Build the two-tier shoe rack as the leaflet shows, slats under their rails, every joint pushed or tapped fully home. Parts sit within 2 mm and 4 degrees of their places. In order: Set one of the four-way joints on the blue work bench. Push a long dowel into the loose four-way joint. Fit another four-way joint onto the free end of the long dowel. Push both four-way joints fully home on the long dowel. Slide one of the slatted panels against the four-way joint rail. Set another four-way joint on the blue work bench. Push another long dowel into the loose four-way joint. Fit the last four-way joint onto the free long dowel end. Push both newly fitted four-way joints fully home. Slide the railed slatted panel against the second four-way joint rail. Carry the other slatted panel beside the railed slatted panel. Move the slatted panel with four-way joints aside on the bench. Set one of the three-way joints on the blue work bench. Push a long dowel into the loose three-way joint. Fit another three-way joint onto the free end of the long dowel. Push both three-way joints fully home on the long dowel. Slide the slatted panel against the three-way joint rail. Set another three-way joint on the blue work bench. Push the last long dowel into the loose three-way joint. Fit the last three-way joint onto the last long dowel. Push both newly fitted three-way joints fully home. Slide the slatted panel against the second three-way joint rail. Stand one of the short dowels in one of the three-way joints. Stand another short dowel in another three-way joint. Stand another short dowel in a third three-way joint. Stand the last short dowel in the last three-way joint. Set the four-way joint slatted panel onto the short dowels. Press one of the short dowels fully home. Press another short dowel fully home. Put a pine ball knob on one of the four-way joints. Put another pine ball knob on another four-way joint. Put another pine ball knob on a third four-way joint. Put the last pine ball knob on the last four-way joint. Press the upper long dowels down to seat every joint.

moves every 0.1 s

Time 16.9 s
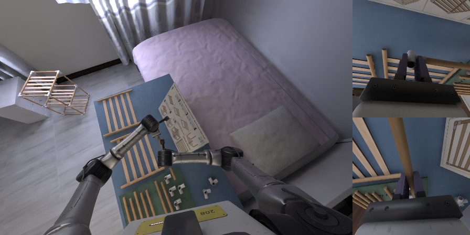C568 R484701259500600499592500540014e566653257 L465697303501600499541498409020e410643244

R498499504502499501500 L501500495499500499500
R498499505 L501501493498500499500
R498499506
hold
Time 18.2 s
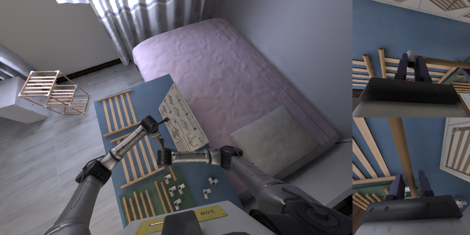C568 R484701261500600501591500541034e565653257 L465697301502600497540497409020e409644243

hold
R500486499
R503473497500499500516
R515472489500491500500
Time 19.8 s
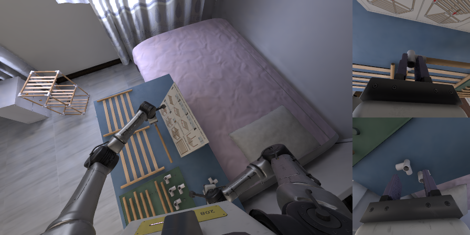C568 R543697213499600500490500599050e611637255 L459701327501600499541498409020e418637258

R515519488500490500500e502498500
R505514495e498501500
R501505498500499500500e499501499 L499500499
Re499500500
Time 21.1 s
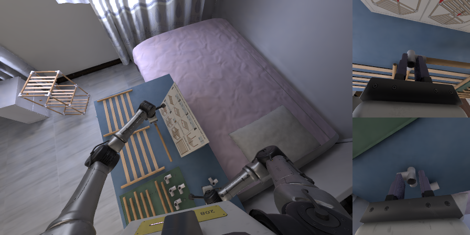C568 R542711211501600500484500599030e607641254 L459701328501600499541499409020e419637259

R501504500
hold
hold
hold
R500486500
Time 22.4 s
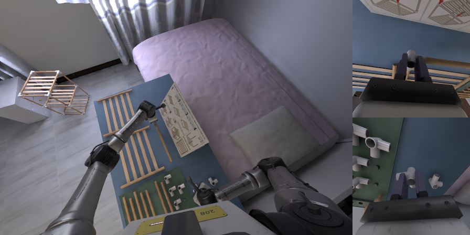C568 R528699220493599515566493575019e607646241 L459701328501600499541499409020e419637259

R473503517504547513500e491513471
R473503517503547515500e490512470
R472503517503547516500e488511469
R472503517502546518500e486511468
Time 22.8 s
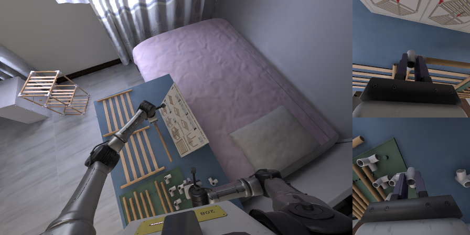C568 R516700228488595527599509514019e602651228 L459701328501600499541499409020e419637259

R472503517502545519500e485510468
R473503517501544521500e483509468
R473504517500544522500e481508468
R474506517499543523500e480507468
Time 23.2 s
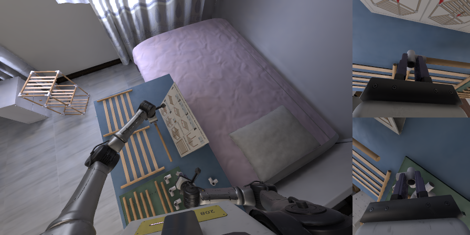C568 R505702236482590539580536452019e595655215 L459701328501600499541499409020e419637259

R475507518499540524500e479505470
R480512518499531519500e481504480
R486516516499520513500e484504491
R492511511500509506500
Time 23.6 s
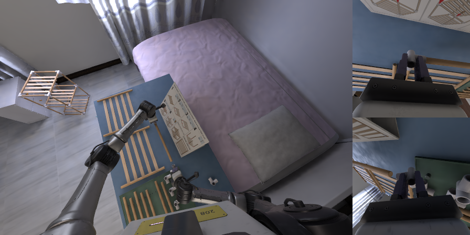C568 R497707243478585547537552423019e587657206 L459701328501600499541499409020e419637259

R497504504500503502500
hold
hold
hold
hold
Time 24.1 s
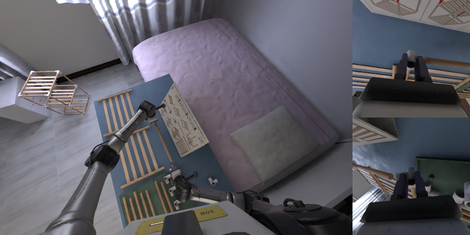C568 R496708244478585548534553422019e586657206 L459701328501600499541499409020e419637259

hold
R497500506
R494500512501500500500
R495500511
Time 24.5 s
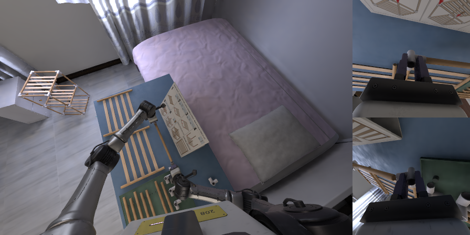C568 R495708247478585549534553423019e584658207 L459701328501600499541499409020e419637259

R498499504
R501496499
R501492499499500500500
R500491501493500497500e497502507
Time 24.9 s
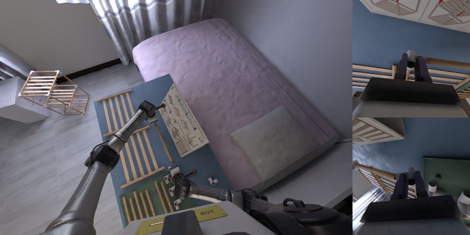C568 R495706247479586547534552422019e584658208 L459701328501600499541499409020e419637259

R498492503487500494500e490504512
R498493504484500492500e485504512
R498494502483500492500e483504511
R499494502483500492500
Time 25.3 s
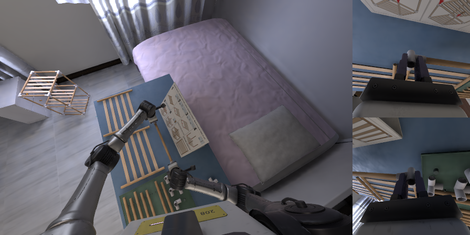C568 R494703248488596525539528412019e579659213 L459701328501600499541499409020e419637259

R499494503483500492500
R498495504483500492500
R498496504484500492500
R497501504490500495500 L500503499
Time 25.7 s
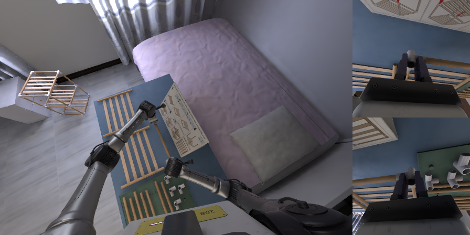C568 R494701250499600501540502409019e570661217 L459701328501600499541499409020e419637259

R497506506 L501507499
R497509506 L501509498
R497510506e498500508 L501509498500499500500
R497517505 L500515499
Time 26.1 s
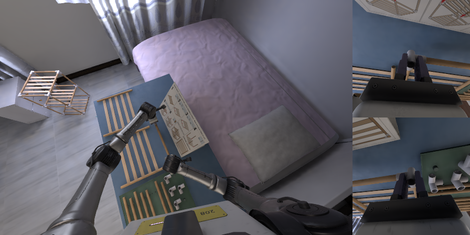C568 R492705253499600501540501408019e568661220 L459705327501600499541499409020e421638258

R499522504 L501522499
R500518501 L502519498
R500510501 L502511498
R499504502 L500504499
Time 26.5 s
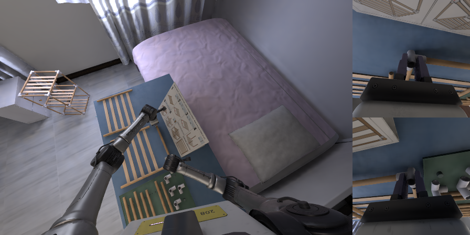C568 R492712253500600500540500409019e567661220 L460712327501600499541499409020e424639258

hold
hold
R500500501500500500520 L501500498499500500520
hold
hold
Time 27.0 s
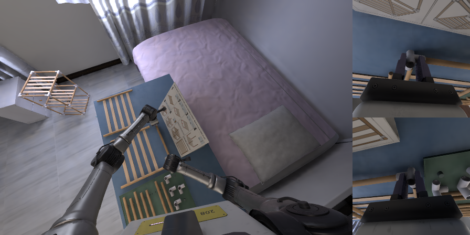C568 R492712253500600500540500409019e567661220 L460712327501600499542499409029e424639258

L501500500
hold
hold
R500500500501500501520 L500500500500500500520
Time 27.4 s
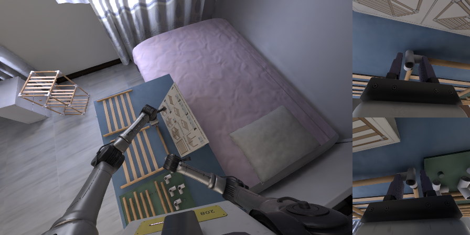C568 R492712253499600500540500409044e567661220 L460712327501600499542498409044e424639258

R499501502505500503500 L501500499495501498500
R499501503510500504500 L502501497490501495500
R499501503512500505500 L502501497488500494500
R498501503512500506500 L501501497488499495500
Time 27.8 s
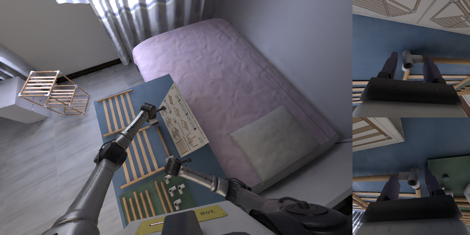C568 R492712255493599514540516410059e570661218 L460712325507599485540483410060e428637261

R499502503512500506500 L501501497488500495500
R499502504511500506500e511498497 L501501497489500495500
R498501505507500504500 L502501495493500496500
R497501508 L503501493
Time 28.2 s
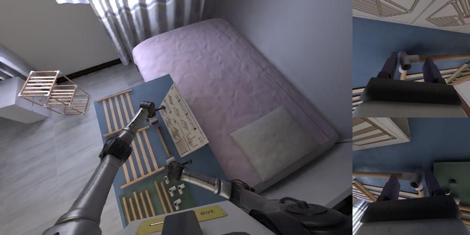C568 R491713257487595527538530413059e574660217 L461713324513595472539469413060e433634266

R495501508 L503501491
R495500508 L503500491
R496499510501500500500 L506501490
R495499514 L507502488
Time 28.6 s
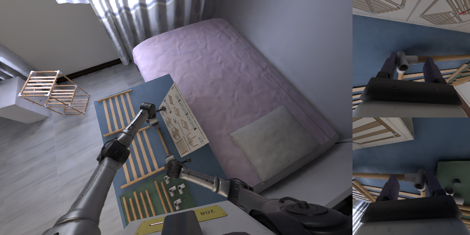C568 R490713258488596525539528412061e572661218 L462712322512596474539471413062e431636263

R494499516 L508503485
R493499516 L507502486
R493498516503501502507 L508503486497500499507
R494497516
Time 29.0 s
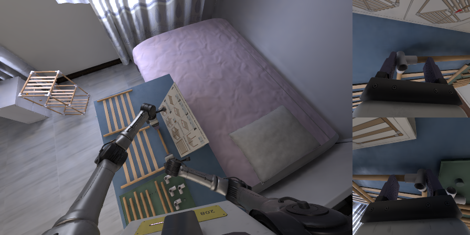C568 R489714259489597522540525412064e570661219 L462711321511597477540475412064e428638261

hold
hold
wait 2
R497496510 L506506492
R500496504e506500500 L503506498
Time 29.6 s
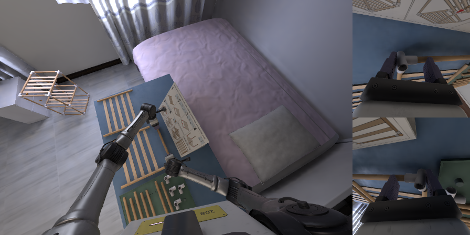C568 R489713259488596524539526412062e571661219 L462712321511596475540473412062e429637261

R503497499 L501504503
R504498495503500501500 L498501507
R502500494 L497500506
R501501496
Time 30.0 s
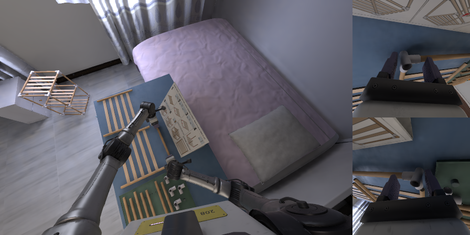C568 R491713257487595527539530413060e573660217 L461713323512595472539470413060e433635265

hold
hold
hold
hold
R501486498 L499486502
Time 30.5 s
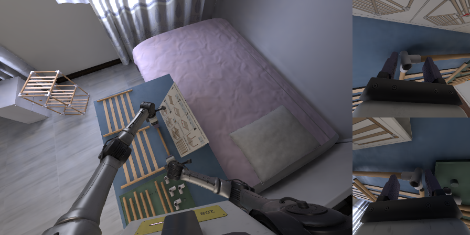C568 R491712257487595527539530413060e573660217 L461712323512595472539470413060e433635265

R502473497500498499480 L497473502500498501524
R501469497501487496500e506499512 L488468493500490504500
R500472498502475492500e507499526 L478472479501480507500e454510471
R500475499503464489500e506497536 L468483464502469510500
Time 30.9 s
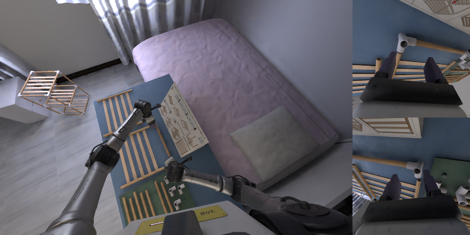C568 R491699256488596526562528426048e576660221 L455699319511597477558475423071e419637259

R499478499503458488500e504495541 L462493454502461512500
R500480500502455488500e502493545 L461499449503457512500
R500481502502455488500e499492545 L461500449504456511500
R499481503502455488500e496489545 L460500450505456509500
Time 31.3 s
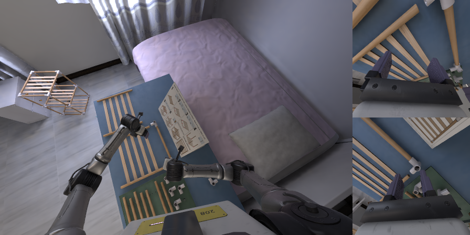C568 R491691256490597522597515482040e577657240 L438698298506599488595491472084e400643235

R498481503502454488500e494487545 L460500451505457508500
R498482505502454489500e493484545 L464500455505461506500
R497483508502454490500e491482545 L470501461505466505500
R495485512501454490500e489479545 L477504470504474504500
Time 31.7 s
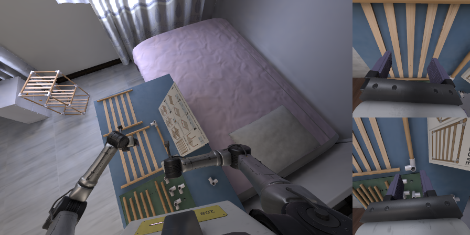C568 R490683258491598518587499549040e575651259 L423698280501600498597500525084e390643210

R494488514501454490500e488477544 L483508479503481502500
R493491516501454491500e488474541 L491506490502490501500
R492494517500454492500e488473539
R492497518500454492500
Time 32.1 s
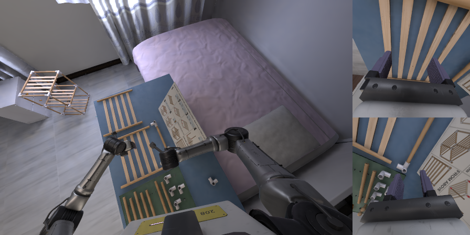C568 R487680265493599514536489593040e570640277 L420700276500600500593500538084e388642202

R492499518500454493500
R492500518500454493500
R492501518500453493500
R492504517499453494500
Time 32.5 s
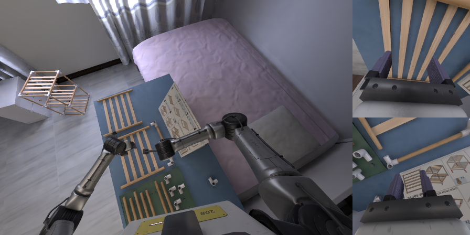C568 R484680273496599510467489594040e565628290 L420700276500600500593500537084e388643202

R492506516499453495500
R493510515499453495500
R494512513499453496500
R496515509499453496500e486481511
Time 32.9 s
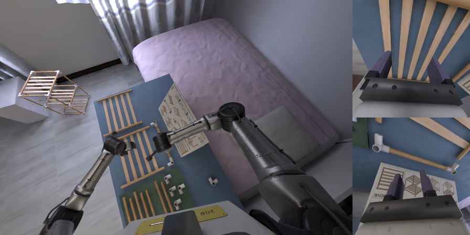C568 R481685279497600506414495551040e559618298 L420700276500600500593500537084e388643202

R498518506498453497500e485483509
R498519504498453497500
R499519503498454497500
R499520502498457498500
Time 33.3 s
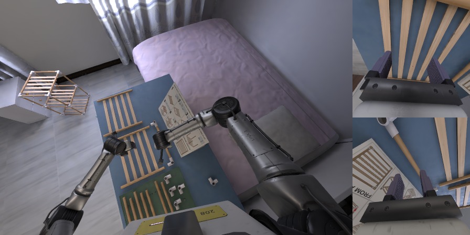C568 R481693281500600501401500485040e552612301 L420700276500600500593500537084e388643202

R499520501498463499500
R500512501499478500500
R500503501500492500500
R500500500 L500500500
